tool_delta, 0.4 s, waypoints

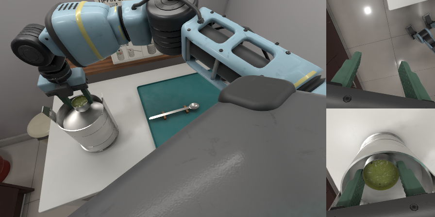R -285 389 309, 0 100 1, 95 0 32, 53. L -431 251 -79, 0 100 0, 99 0 -15, 62. Base. Head -39 54. Camera 569, 0 81 59, 100 0 0

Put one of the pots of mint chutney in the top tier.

R499500517500500500497 L500500500 B500500500 E503500
